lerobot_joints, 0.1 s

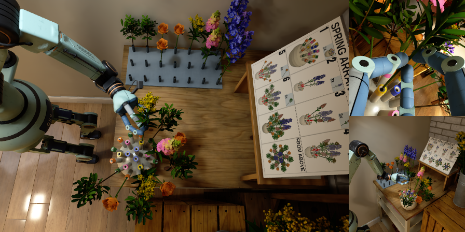R joints -11 23 124 64 -81 47, 515 -125 233, 61 -79 -1, -74 -57 36, 9, tips 0 -7 144, 12 8 147, -14 8 147. Torso joints 204. Base. Camera 589 -324 955, 4 32 -95, 100 1 4
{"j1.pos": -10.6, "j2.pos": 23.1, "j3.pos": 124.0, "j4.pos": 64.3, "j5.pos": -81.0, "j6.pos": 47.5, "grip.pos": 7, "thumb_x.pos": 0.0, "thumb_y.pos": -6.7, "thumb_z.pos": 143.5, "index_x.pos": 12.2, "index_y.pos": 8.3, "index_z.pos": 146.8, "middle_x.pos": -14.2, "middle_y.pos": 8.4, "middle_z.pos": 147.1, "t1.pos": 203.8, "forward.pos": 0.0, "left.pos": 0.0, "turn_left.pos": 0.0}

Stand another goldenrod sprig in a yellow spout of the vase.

{"j1.pos": -10.4, "j2.pos": 23.5, "j3.pos": 123.9, "j4.pos": 64.6, "j5.pos": -80.5, "j6.pos": 47.7, "grip.pos": 0, "thumb_x.pos": 0.0, "thumb_y.pos": 0.8, "thumb_z.pos": 140.0, "index_x.pos": 10.3, "index_y.pos": 1.5, "index_z.pos": 144.4, "middle_x.pos": -13.4, "middle_y.pos": 2.2, "middle_z.pos": 145.6, "t1.pos": 203.8, "forward.pos": 0.0, "left.pos": -0.1, "turn_left.pos": 0.0}
